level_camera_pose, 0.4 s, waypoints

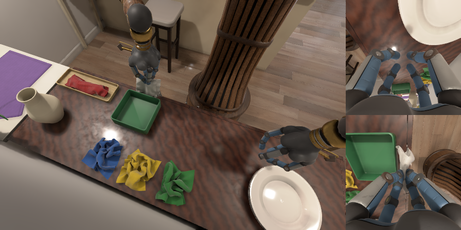R -109 604 509, -2 100 -6, 92 4 40, 4, tips 0 -10 182, 14 3 185, 3 13 184, -10 -1 184. L 382 628 165, -32 95 2, 36 14 -92, 32, tips 0 26 179, 26 0 179, 0 -25 179, -26 0 179. Base. Camera 745, 2 88 47, 100 -2 0
R473651377498600494592504540004t500500500i500500500m500500500r500500500 L596657291468595502536514408032t500500500i500500500m500500500r500500500 B500500500

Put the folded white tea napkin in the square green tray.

R470651378498600495592504539000t500510494i484497492m497484492r515501493 Lt500499500i499500500
